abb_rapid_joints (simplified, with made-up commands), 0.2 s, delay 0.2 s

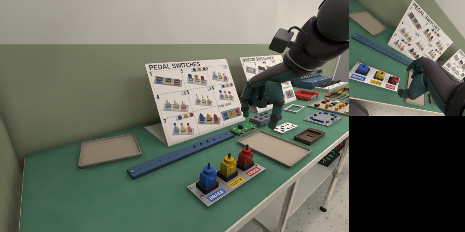R joints 104 31 56 136 43 -13 -73, 318 -262 167, 0 -1 -100, 84 -53 0, 40, tips 15 9 124, 15 84 125, 6 44 74, -10 40 66, -22 39 59. Torso joints 764. Base. Camera 265 191 330, 50 -78 -36, -84 -54 0
MoveAbsJ [104.1,30.8,55.7,135.8,43.0,-12.9,-73.1], v10, fine, tool0;
g_MoveTo 40.2;
Set_thumb [14.8,8.7,124.2];
Set_index [15.4,84.1,125.3];
Set_middle [6.0,43.6,74.0];
Set_ring [-9.9,40.2,66.1];
Set_little [-21.5,39.2,59.0];
Set_torso [763.7];
Set_base [0.0,0.0,0.0];

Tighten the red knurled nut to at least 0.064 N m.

MoveAbsJ [105.0,28.7,56.4,136.2,43.4,-11.0,-72.8], v50, fine, tool0;
g_MoveTo 39.9;
Set_thumb [13.9,8.1,124.0];
Set_index [15.5,84.6,125.2];
Set_middle [6.2,43.8,73.7];
Set_ring [-9.9,40.2,66.2];
Set_little [-21.4,39.3,58.4];
